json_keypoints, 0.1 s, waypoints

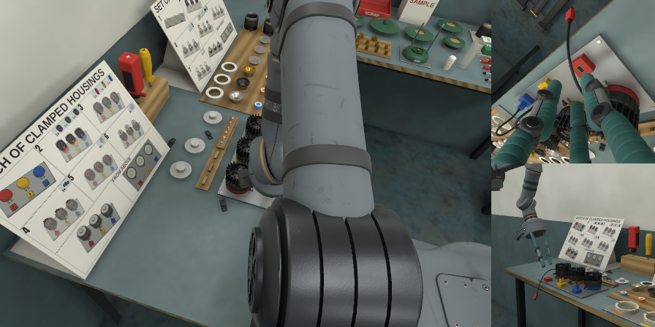R 276 -342 885, 0 -49 -87, 0 87 -49, 28. Base. Camera 272 131 1521, 10 -62 -78, -96 -28 10
{"arm": {"points": [276.4, -283.2, 990.0, 275.9, -362.7, 897.0, 275.8, -321.2, 873.7]}, "base": [0.0, 0.0, 0.000]}

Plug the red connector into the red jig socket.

{"arm": {"points": [256.9, -290.1, 1004.5, 255.7, -366.7, 908.7, 258.1, -321.6, 886.0]}, "base": [0.0, 0.1, 0.000]}
